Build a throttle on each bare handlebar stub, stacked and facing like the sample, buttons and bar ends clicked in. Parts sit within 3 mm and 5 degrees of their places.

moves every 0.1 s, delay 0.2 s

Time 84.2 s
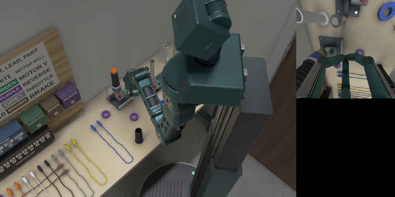C555 R480810472487599502530506405007t500490651i510506651m489506651e522778400

R500495500e500495499
R500487500e500487499
R500479500e500481500
R500474500e499479501
R500475500e500479501
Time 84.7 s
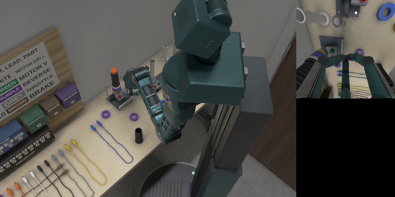C555 R480807472487599502530506405007t500490651i510506651m489506651e522776400

R500478500e500479500
R500480500e500479499
R500484500e501479498
R500492500e502486497
hold
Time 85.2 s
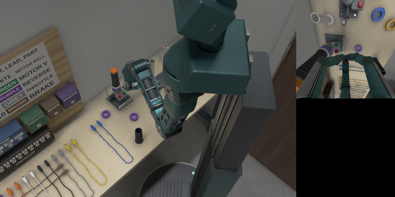C555 R480795472487599502530506405007t500490651i510506651m489506651e521764401

hold
Rt500521487i472485478m528485479
Ri472485478m528485479
Ri472485478m528485479
Ri472485478m528485479 B498500503
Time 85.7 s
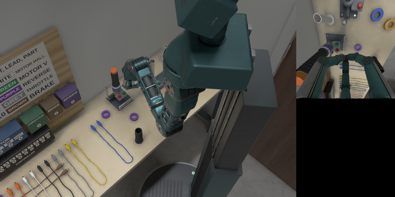C555 R480793472487599502530506405007t500490651i510506651m489506651e522761400

Ri472485478m528485479 B493500511
Ri472485478m528485479 B487500521
Ri472485478m528485479 B481499530
R502499499i472485478m528485479 B475499538
Ri472485478m528485479 B469499546
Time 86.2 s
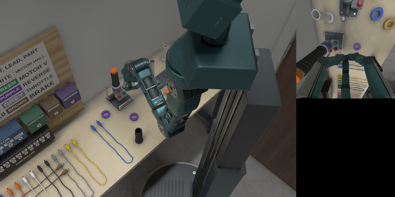C555 R480793469487599502534506406007t500490651i510506651m489506651e524761399

Ri472486478m528485479 B465498553
Ri472486478m528485479 B460498561
R500499500i472486478m528485479 B457497565
Ri472486478m528485479 B453497571
Ri472486478m528485479 B450496574
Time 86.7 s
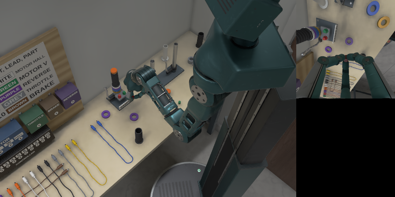C555 R484793454487599499551506414006t500490651i510506651m489506651e539761394

R501500500i472486478m528485479 B447496578
Ri472486478m528485479 B446496580
Ri472486478m528485479 B446496581
Ri472486478m528485479 B445496582
Ri472486478m528485479 B445495582
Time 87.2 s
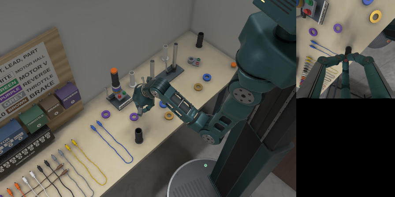C555 R495792434488599496574506433006t500490651i510506651m489506651e564761392

Ri472486478m528485479 B447496580
Ri472486478m528485479 B449496576
Ri472486478m528485479 B451496572
Ri472486478m528485479 B454496568
Ri472486478m528485479 B458497562
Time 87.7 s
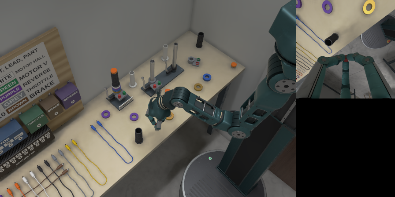C555 R512792417490599492590506458006t500490651i510506651m489506651e591761398

Ri472486478m528485479 B462497555
Ri472486478m528485479 B466498549
R499500500i471486478m528485479 B471498541
Ri471486478m528485479 B477498533
Ri471486478m528485479 B483499525
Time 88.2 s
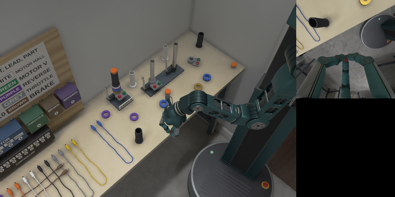C555 R527792409492599490597506478006t500490651i510506651m489506651e609761408

R498501500i472486478m528485479 B489499516
Ri472486478m528485479 B494499509
Ri471486478m528485479 B499499501
Ri471486478m528485479 B501499493
Ri471486478m528485479 B501499485
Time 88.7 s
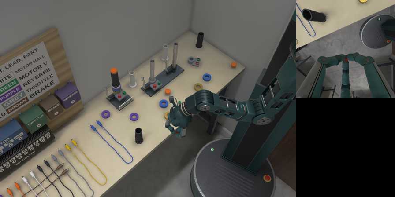C555 R532792408492599489599506485006t500490651i510506651m489506651e615761413

Ri471486478m528485479 B500499477
Ri471486478m528485479 B500499468
Ri471486478m528485479 B500499459
R500500501i471486478m528485479 B500499451
R500500501i471486478m528486479 B499499445
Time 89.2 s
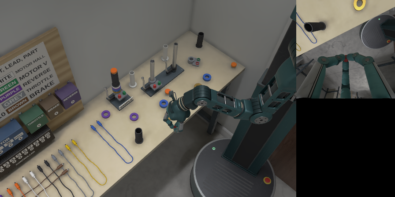C555 R530793416492599490597506477006t500490651i510506651m489506651e613761415

Ri471486478m528486479 B499499439
Ri471486478m528486479 B500499433
Ri471486478m528486479 B500499429
Ri471486478m528486479 B499499425
R500500500i471486478m528486479 B499499422
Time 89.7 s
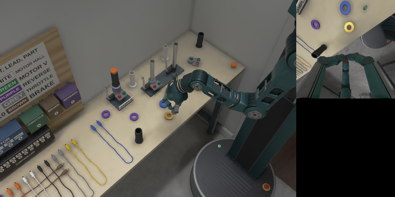C555 R529792442490599492589506455006t500490651i510506651m489506651e611761421

Ri471486478m528486479 B500499418
Ri471486478m528486479 B500499418
Ri471486478m528486479 B499499417
Ri471486478m528486479 B499499416
Ri471486478m528486479 B499499416
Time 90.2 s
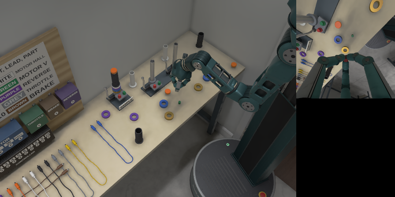C555 R537793473488599496572506431006t500490651i510506651m489506651e609761429

Ri471486478m528486479 B499499419
Ri471486478m528486479 B499499422
Ri471486478m528486479 B499498425
R500500500i471486478m528486479 B499498428
R500500500501500500500i471486478m528486479 B498498433
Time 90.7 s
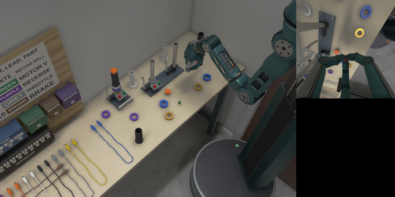C555 R555793502487599499548506413006t500490651i510506651m489506651e609761439

Ri471486478m528486479 B498498439
Ri471486478m528486479 B499498444
Ri471486478m528486479 B499498451
Ri471486478m529486479 B499498460
R499500499i471486478m529486479 B499498467
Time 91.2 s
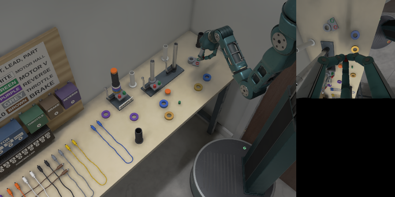C555 R574792520487599503526507404006t500490651i510506651m489506651e612761445

Ri471486478m528486479 B499498475
Ri471486478m528486479 B499498483
R499500499i471487478m528486479 B499498491
Ri471487478m528486479
Ri471487478m528486479
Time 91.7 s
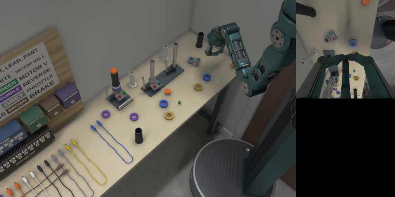C555 R583793526488599505516507402006t500490651i510506651m489506651e614761448

Ri471487478m529486479
Ri471487478m529486479
Ri471487478m529486479
Ri471487478m529486479
Ri471487478m529486479
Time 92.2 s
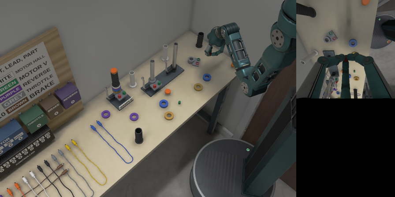C555 R582793525488599505517507402006t500490651i510506651m489506651e614761448

Ri471487478m528486479
Ri471487478m528486479
Ri471487478m529486479
R500501500i471487478m529486479 B500500500
R499502501i471487477m529486479
R498505504i471487477m529486479
R496510507i471487478m529486479
R493517511500499500500i471487478m529486479
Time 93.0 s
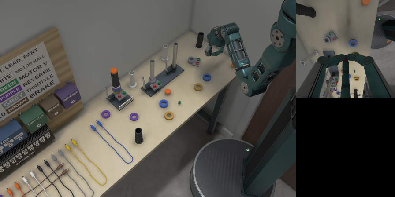C555 R582793526488599504516506402006t500490651i510506651m489506651e614761448

R491524515500498500500i471487478m529486479
R488530519501497500500i470487478m529486479
R487535522501497500500i470487478m529486479
R487536522501497501500i470487478m529486479
R488533520500497501500i471487478m529486479
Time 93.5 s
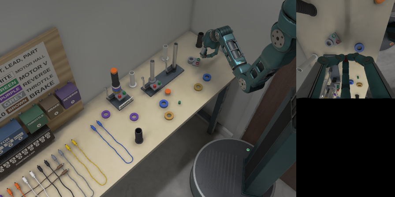C555 R577806533488599504520506402006t500490651i510506651m489506651e612760452

R491527516i471487478m529486479
R493520513501499500500i471487478m529486479
R495513508i470487478m529486479
R497507505i470487478m529486479
Ri470487478m529486479
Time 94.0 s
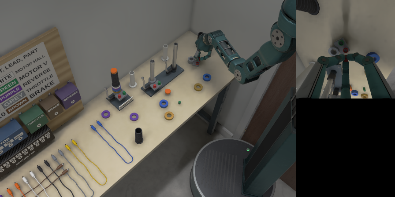C555 R572821543488599503524506403006t500490651i510506651m489506651e608757462

Ri470487478m529486479
Ri470487478m529486479
Ri470487478m529486479
Ri470487478m529486479
Ri470487478m529486479
Ri470487478m529486479
Ri470487478m529486479
Ri470487478m529486479
R500501500i470487478m529486479
R500502500i470487478m529486479
R500505500i470487478m529486479
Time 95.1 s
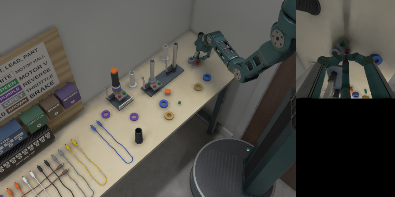C555 R572822543487599504523507403006t500490651i510506651m489506651e608756463

R499510500500499501500i470487478m529486479
R499512500i470487478m529486479
R500510501i470487478m529486479
R500508501i470487478m529486479
R500508500t500521488i470487478m529486479
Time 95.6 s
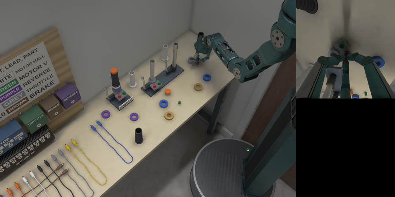C555 R572826543487599503524507403006t500490651i510506651m489506651e608756464

R500506499t500511494i484493490m516493491
R500504499t500500499i499500500m501500500
R500503499t500499500i501500500m499500500
Rt500499499i501501500m499501499
Rt500499499i502501500m499501499
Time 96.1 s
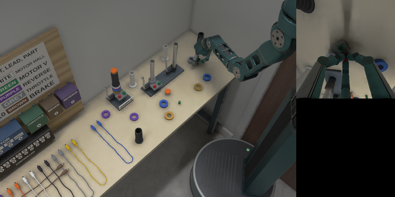C555 R572829544486599504524507403008t500489652i511506651m489507652e607756465

Rt500498500i503502501
Rt500497500i504503501m498501500
Rt500498500i505503502
Ri506503502
Rm501500500
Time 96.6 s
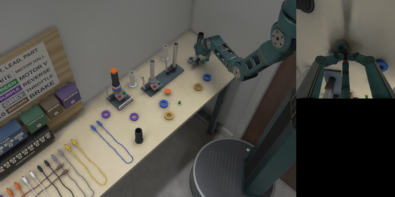C555 R571829544486599504524507403013t500485651i511506650m486508651e607756465

hold
Rt500498501i500500501m500500501
Ri500500501m499501501
R500499500t500497501
R500498500500500499500
R500496499499500497500
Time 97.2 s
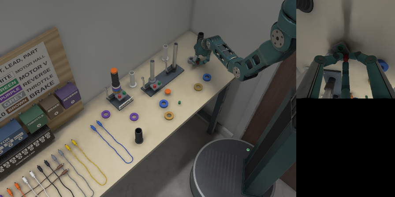C555 R572829543486599504524507403019t500483652i516509652m485509652e607756465

R499495499498500495500
R498496500498500494500
R499496500498500494500
R500495500499500494500
R500496500499500495500t500504500i496498500m504498500
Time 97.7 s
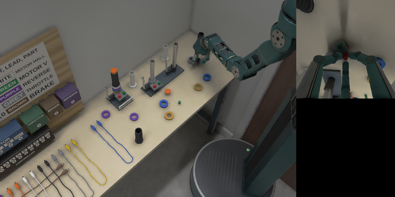C555 R571828543493600501524503403021t500481652i516509652m484509652e606755466

R499497500t500505500
R499498500t500505500i496497500m504497500
Rt500505500i495497500m505497500
Rt500505500
Rt500505500i495497500m505497500
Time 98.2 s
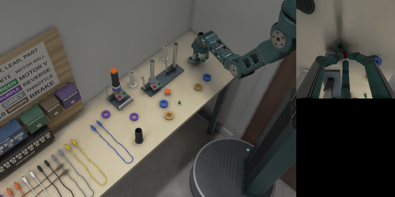C555 R571826543499600500525500403012t500486652i513507653m488507653e604754468

Rt500505500i495497500m505497500
R500501500t500505500i495497500m505497500
R500503500t500504498i495497497m505497497
R501507500t500515492i482489488m518489488
R501510500t500524485i471483477m529483476
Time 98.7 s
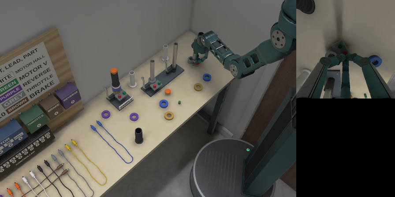C555 R571826543499600500525500403000t500492653i508504654m493504654e604754468

R500510499t500526483i468481472m533481472
R500511499
hold
hold
R501510499
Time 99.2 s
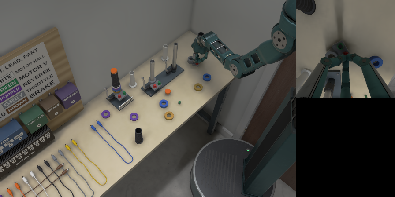C555 R571826543499600501525501403000t500494652i507504653m494504653e603753468

R501508499
R501505499
R501503499t500523484i470483474m530482474
R500501499t500512491i482489485m518489485
Rt500496498i500500496m500500496
Rt500488501i509505500m490506500
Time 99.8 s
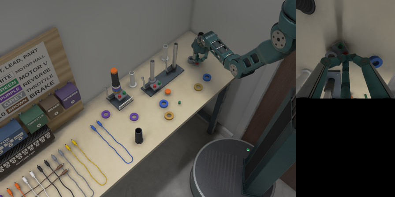C555 R571826543499600500525500403000t500494652i507504653m494504653e604754468

Ri510506501
hold
Ri504502501
Rt500499500
R500501500
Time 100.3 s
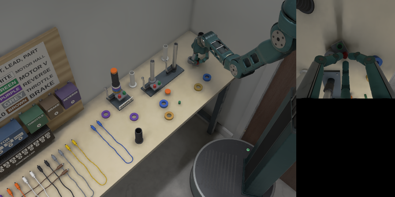C555 R571827543499600500525500403019t500483653i515509652m485509653e604754468

R500502500
R500505500
R500506500t500505500i496498500m505497500
R501505499i495497500
Rt500506500m505497500
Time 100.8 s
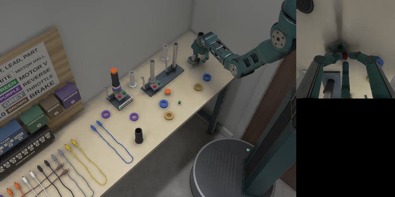C555 R571828543499600500525500403021t500482653i516509653m484509653e603754468

R500501500t500505500i495497500m505497500
Rt500507496i491495495m510494494
Rt500515491i481489487m520488486
Rt500518489i477487483m524486482
Rt500516491i480489486m521488485
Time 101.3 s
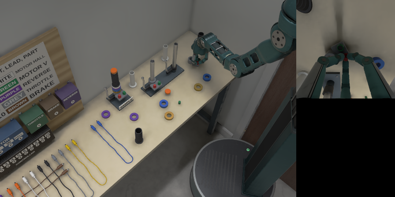C555 R571829543499600500525500403009t500488653i511506653m489506653e603754469

Rt500517490i479488485m522487484
hold
hold
R500499500i478488484m523487483
R500498500
hold
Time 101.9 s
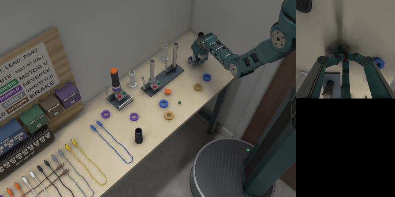C555 R571829543499600500525500403007t500489652i510506652m490506652e603754469

R500498500
hold
hold
hold
R500501500
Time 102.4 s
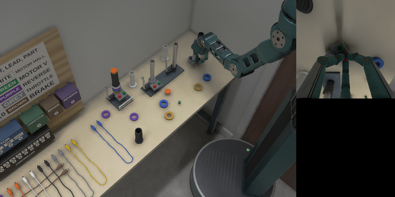C555 R571828543499600500525500403007t500489652i510506652m490506652e603754468

R500502500t500514493i483490489m518489488
R500502500t500505498i494496497m507496497
R500502500t500499500i501500500m499500500
Rt500499500
Rt500498499i501501499m499501499
Rt500498499i502501499m498501499
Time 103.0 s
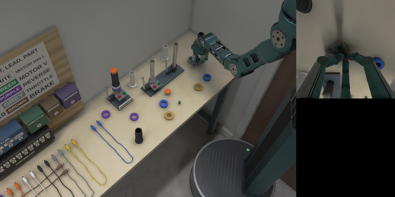C555 R571829543499600500525500403009t500488652i511507652m489506653e603753469

Rt500496500i503502500m497502500
Rt500497500m497502500
hold
R500498499t500499500
R500496499i501501500
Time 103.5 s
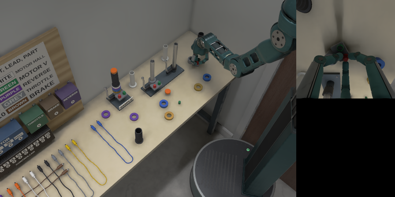C555 R571829543499600500525500403018t500483652i515508652m485509652e603753469

R500493499t500499500
R499490498
R496490491m499500500
R492492483
R488493473
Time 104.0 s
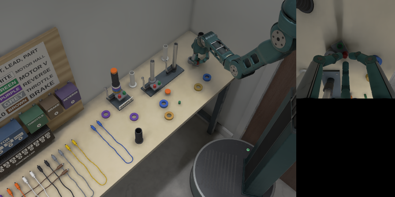C555 R571826542499600500525500403020t500482652i516509652m484509652e604754467

R484492466
R481492459
R478492454t500497500i503501500m498501500
R477493452500500500500
R478495451
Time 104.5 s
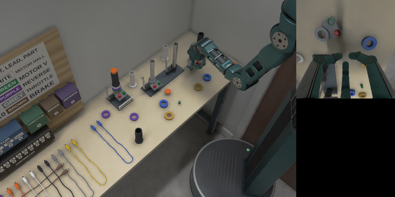C555 R563821525499600500525501403021t500482652i516509652m484509652e606758455

R479500451
R479505451
R479509451
R480510452
R483510456
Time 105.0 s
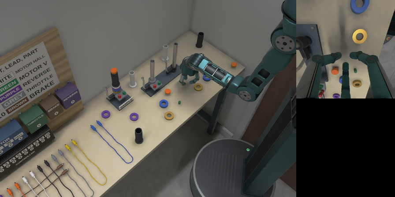C555 R551821498499600501524501403026t500479652i518511652m482510652e609761443

R485509463
R488509471
R491507479499500500500
R495505488
R497503495
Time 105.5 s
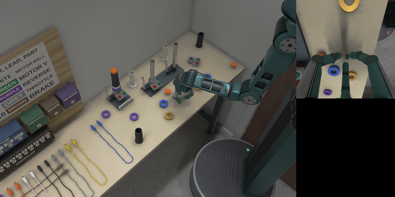C555 R543826478499600501525501403026t500479652i518511652m482510652e610761439

hold
hold
R500500500
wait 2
R500502500
R500504500
R500508500
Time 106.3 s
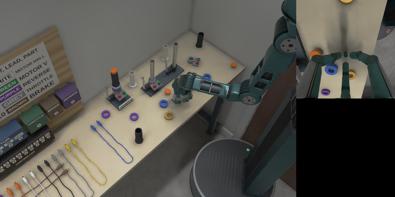C555 R542827476499600500524500403026t500479652i518511652m482510652e609761438

R500511500t500501500i498499500m502499500
R500510500t500503500i496498500m504498500
R500506500
Rt500503501i496498500m504498500
Rt500503501i496498500m504498500
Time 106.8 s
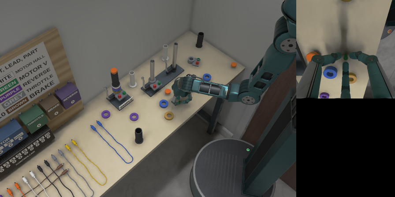C555 R542832476500600500524500403023t500480652i517510652m483510652e608761439

Rt500504500i496498500m504498500
Rt500505500i496498500m504498500
Rt500505500i496498500m504498500
Rt500505500i501500500m500500499
Rt500508495i489493493m512493493
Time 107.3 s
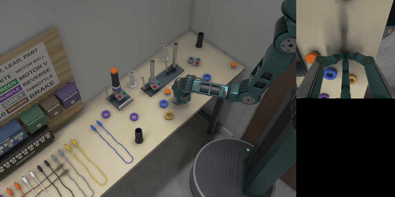C555 R542832476499600500524500403012t500485652i512507653m488507653e608761439

Rt500516490i478488485m522487485
Rt500518488i475486482m525486482
Ri475486482m525486482
Rt500519488i473485479m527485479
R500498500i472484478m528484478
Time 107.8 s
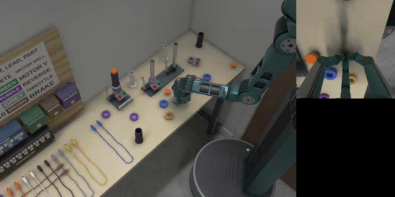C555 R542832476500600500524500403007t500489651i511506652m490506652e608761439

R500496500t500520488
R500492501t500520487m529484477
R501488503
R505487511
R508488519i471484477m529484477
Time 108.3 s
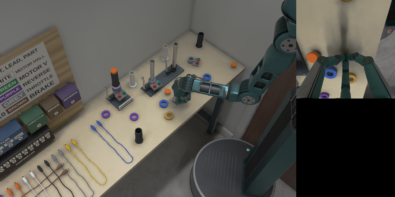C555 R542830476499600500525500403007t500489651i511506652m490506652e609761439

R512489529i471484477m529484477
R514490536i470484477m529484477
R517491542m530484476
R518492545500500500500t500517489i477487481m524486480
R520493547t500516490m524486481
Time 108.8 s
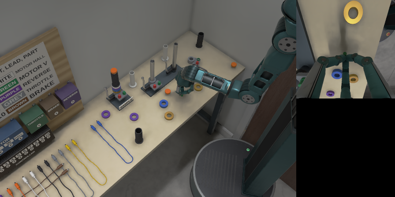C555 R547824488499600500524500403000t500493649i506503649m495503649e610761440

R520494547t500497504i503502504m497502504
R519494547t500501500i496497498m505497497
R519495546t500511494i484491489m517490488
R520496547t500499500i499499500m502499499
R519497545t500500501i499499500m502499500
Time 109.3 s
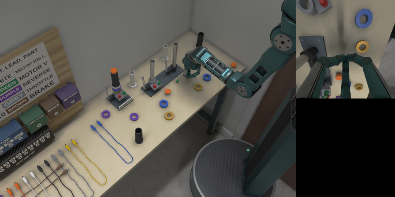C555 R557820513499600499524499403000t500491651i507504651m493504651e607760448

R512498528t500499501i499500500m501499500
R504499509t500500501i501501501m498501501
Rt500499501
Rt500500501
R500500500500500500500
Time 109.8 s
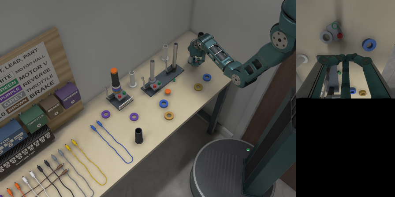C555 R565819531499600499525499403001t500490652i508504651m493504652e605758458

R500500501
hold
hold
hold
hold
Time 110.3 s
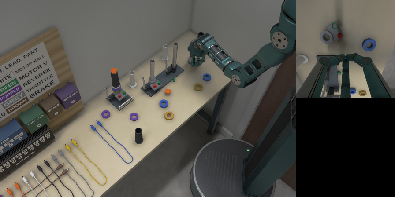C555 R565819531499600499525500403003t500490653i508505652m492505652e605758458

hold
hold
hold
R500499500
Re500507500
Re500513500
